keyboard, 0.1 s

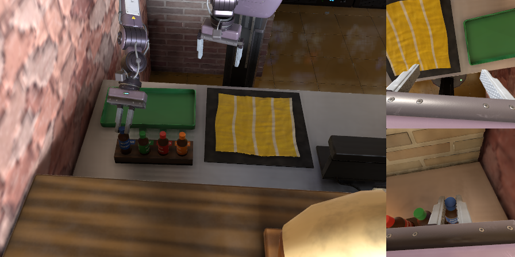R -191 854 744, -13 57 -81, -99 0 16, 18. L 100 733 946, 0 100 0, -95 0 31, 110. Base. Camera 991, 2 75 66, 100 -3 0

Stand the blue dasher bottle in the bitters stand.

R> f3 x18
